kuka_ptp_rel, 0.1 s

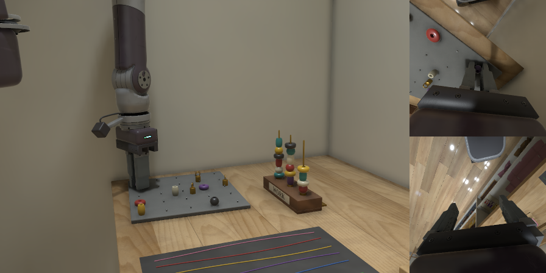R joints -13 4 41 115 0 20 13, 325 -126 221, 0 0 -100, 0 100 0, 94. L joints 88 50 38 96 -1 -3 -18, 69 488 22, 0 -1 -100, -94 35 0, 17. Torso joints 820. Base. Camera 590 -124 291, -49 85 -21, 87 49 -4

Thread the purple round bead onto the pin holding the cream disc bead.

L: PTP_REL {A1 -0.15, A2 -0.84, A3 -0.08, A4 0.63, A5 -0.01, A6 0.29, A7 0.17}
L: GRIP(13.4)
